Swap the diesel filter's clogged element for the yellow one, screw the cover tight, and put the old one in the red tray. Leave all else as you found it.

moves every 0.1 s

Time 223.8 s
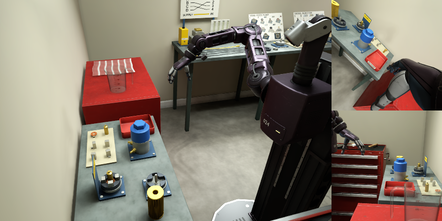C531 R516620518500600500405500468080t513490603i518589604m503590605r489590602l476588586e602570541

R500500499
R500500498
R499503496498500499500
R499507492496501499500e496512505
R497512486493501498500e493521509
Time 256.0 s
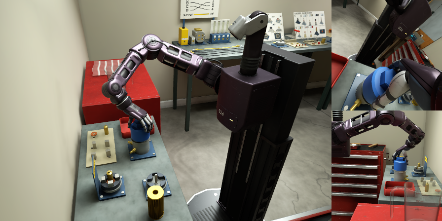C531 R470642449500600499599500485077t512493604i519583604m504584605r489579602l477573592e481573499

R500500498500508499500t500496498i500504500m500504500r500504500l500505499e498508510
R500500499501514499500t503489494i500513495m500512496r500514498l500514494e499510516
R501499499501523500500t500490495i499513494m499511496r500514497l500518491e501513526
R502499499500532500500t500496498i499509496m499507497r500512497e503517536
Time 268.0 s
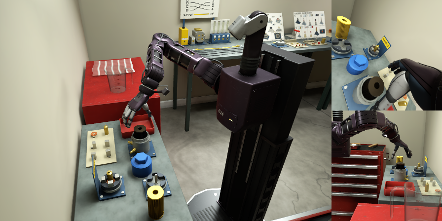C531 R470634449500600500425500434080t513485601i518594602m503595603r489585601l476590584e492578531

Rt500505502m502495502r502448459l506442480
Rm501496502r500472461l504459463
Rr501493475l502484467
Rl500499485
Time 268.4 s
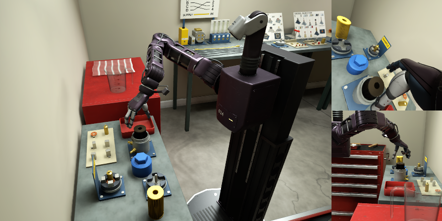C531 R470634449500600500425500434080t513490603i520590604m505590605r491534560l481533556e492578531

Rr501500496l501500497
R501503499t500507501i500495501m500495500l501500497
R501508499
R501516499i500494501m500495500l500500498e495515501
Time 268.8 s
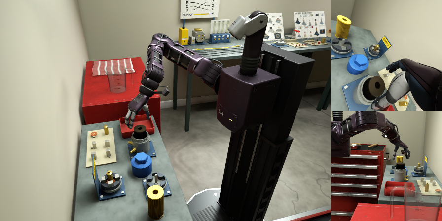C531 R470635449500600500425500434078t513495604i520585605m505586605r492534556l482533551e492579531

R501523499t500503501i500498500m500499500
R500524499t500507501i500497501m500497500r500500499l500500499
R500518499t499500500i500499500r499500500l501500500
R501510499t500499500i500499500l501500500
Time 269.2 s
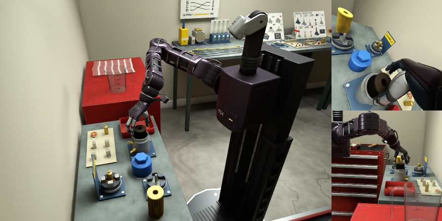C531 R470644448500600500425500434069t513500605i520582606m505583605r492534555l482533550e489584530

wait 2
Rr501500500
hold
Rt500505500i500495500m500494500
Rt500511500i500489500m500488500
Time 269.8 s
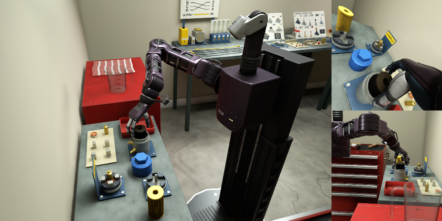C531 R470645448500600500425500434070t513498605i520581606m505581605r492534556l483533550e489585530

Ri500489500m500488500
Rt500509500i500490500m500495500
Rt500503500i500496500m500495500
Rt500503500i500497500
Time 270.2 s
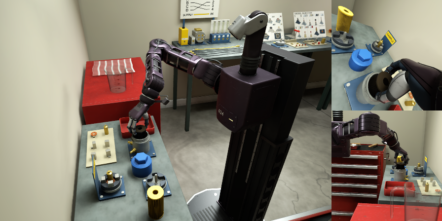C531 R470645448500600500425500434048t513509605i520569606m505569605r492534556l483533550e489585530

Rt500505499i500497499m500497499
Rt501521496i499489498m500491497r500500498l500500498
R501499500t503535490i498482496m500484495
R501491499t503532491i498483497m500485496r500500497l500500498
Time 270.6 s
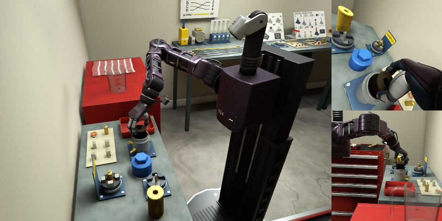C531 R470645449500600500425500434043t513512604i520567605m505567605r492534554l483533548e489585530

R501481499t502527494i499484498m500486497l500500498
R500464499t501519497i499488499m500489499r500500498
R500451499t500513498i499491499m500492499r499500498l501500498
R501445499t500510499i499493499m500494499r499500498e511478504
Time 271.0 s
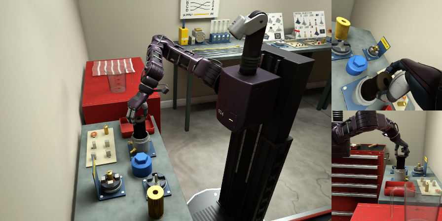C531 R470630449500600500425500434044t513511604i520567605m505567605r492533551l483533546e491580531

R501449501t500508499i499494499m500495499r500500498l500500498e511480504
R499461509t501506500i499496500m500497500r500500498e512489510
R497475518t501505500i500497500m500498500r500501499l500501499
R493492531t501504500l500501500
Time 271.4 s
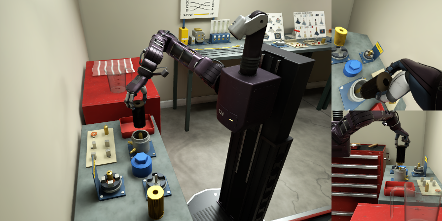C531 R469616453500600500425500434045t513509605i520567605m505567606r492534550l482533545e496576535

R491505542i500497500r500501501l500501501
R489513550t500507499
R488516553500500500500t500508499i499496499m500497499
R488517553t500509499r500501499
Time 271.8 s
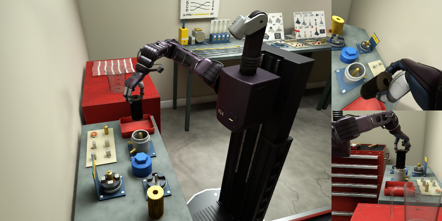C531 R464621473500600500425500434045t513509604i520567605m505567605r492534550l482534546e505590548

R490517549t500507500l500500499
R492523538i499496500
R494528526
R497526513t501509499i499495500m500496499
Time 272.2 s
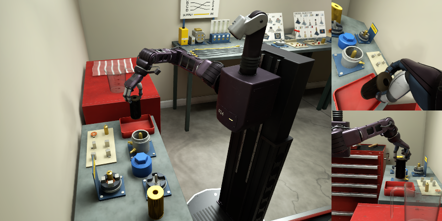C531 R461631488500600500425500434045t513509605i520567605m505567605r492535549l482534545e515603556

R499518504t501510499r500500499
R501509499l500501499
R501503499r499501498
Rt500508500
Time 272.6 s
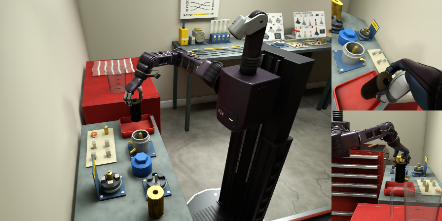C531 R461634488500600500425500434045t513510604i520567605m505567605r491536548l481535544e516605557

Rr499500500
Rt500507500m500497500r500500501
Rt500508500
Rt501510499m500496499
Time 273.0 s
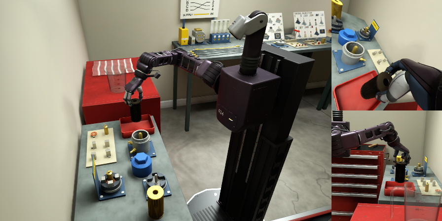C531 R461634488500600500425500434045t513509605i520567605m505567605r491536549l481535544e516605557

R500499498t501511499r500500499
hold
Rt500509499
R500500499
hold
Rt500508499
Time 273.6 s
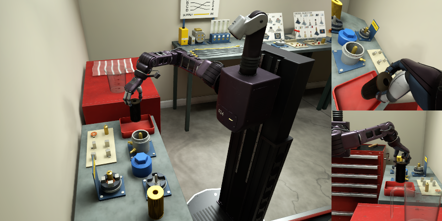C531 R461634488500600500425500434045t513510605i520567605m505567605r491536548l481535544e516604557

R501502499m500496500
R501508499
R501517499r500500501
R501526500t500507500i500496500
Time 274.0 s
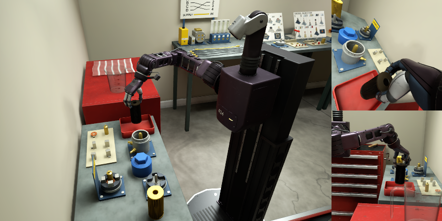C531 R461638488500600500425500434045t513509604i520567605m505567606r491536548l481535544e517605557

R500528500t500506500m500497499l501499501
R500523499i500497500r500499501
R501517499t500506500m500498500l501499502
R501512499t501507500m500498500r500499501
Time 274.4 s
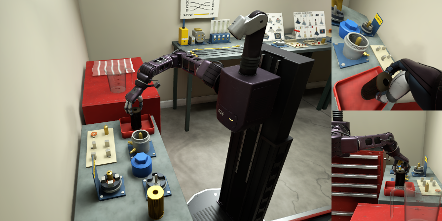C531 R461647488500600500425500434045t512509605i520567606m505567605r491535549l482534545e518606558

R501507499t501509499i500496499m500497499
R500503499l500500499
Rt500508499r500501499
Ri499496500
hold
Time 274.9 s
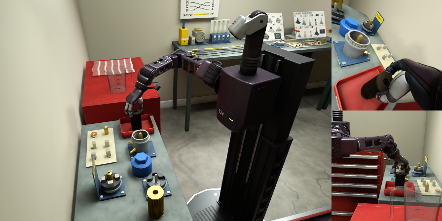C531 R461649488500600500425500434045t513509604i520566605m505567605r492535549l482534544e518606558

Rt500506500i499497500m500498500
Rt500502500i500499500m500499500
R500499499t500499500i501501500m500501500
Rt500497500i501503500m500503500
R500497499t500495500i500505500m500505500
R501490499t500486500i500515500m500515500r500500502l500499503
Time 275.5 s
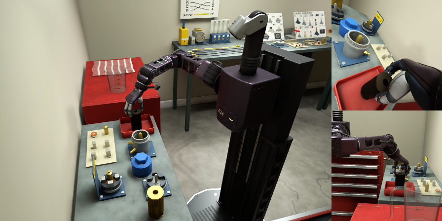C531 R461648488500600500425500434053t512505604i521571606m505571605r492535549l482534544e518606558

R501481499t500489500i499513500m500513500
R501470498t500493500r500498503
R501462494t500499500r500498503
R504466483l501500501
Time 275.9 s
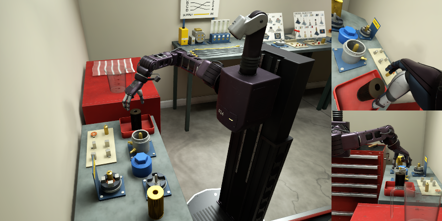C531 R461636487500600500425500434074t512495605i520582606m505582605r492534553l482533547e517605557

R507476470r500500503l501500501
R511488457r500500502l500500501
R513497448l500500502
R514501443r500500501
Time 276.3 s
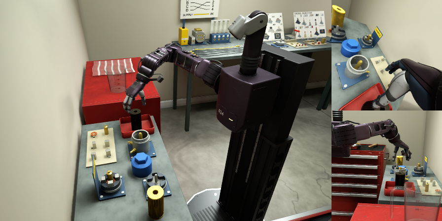C531 R465632470500600501425500434074t512495605i520582605m505582605r492533555l482533549e506596551

R515502441e463469462
R515501441e464469455
R516501441e466471449
R516501440e468476444
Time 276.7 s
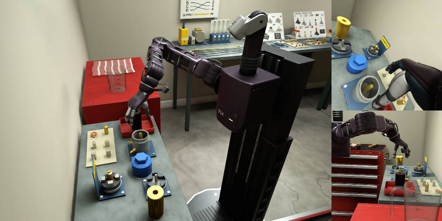C531 R471633447500600501425500434074t512495605i520582605m505582605r492534555l482533550e491583533

R515502440e472480440
R515501440e477483438
R515501441e483487437
R516501441e488490437
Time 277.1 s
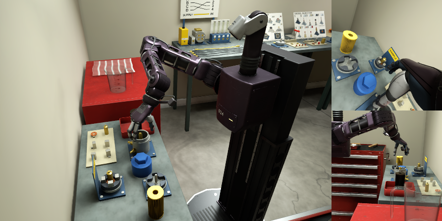C531 R477633423500600501425501434074t512495605i520582605m505582605r492534555l482533550e482576508

R516501441e493492437
R516501441
R516501442
R516501442
